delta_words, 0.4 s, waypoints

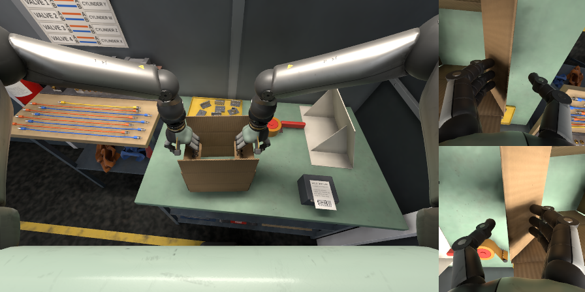R 126 583 387, -1 100 0, -100 -1 -2, 60, tips 0 -39 145, 23 39 146, 0 39 147, -23 39 147. L -140 582 382, 0 100 0, -100 0 -2, 60, tips 0 40 145, 23 -38 147, 0 -38 147, -23 -38 146. Base. Head 0 55. Camera 749, 0 82 57, 100 0 0

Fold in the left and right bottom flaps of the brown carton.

R right 26 down 16 away 1 tipaway 0 close 1t500500500i500499500m500499500r500498500 L left 26 down 16 near 1 tipaway 0 close 1t500500501i500499500m500500500r500500500 B500500500
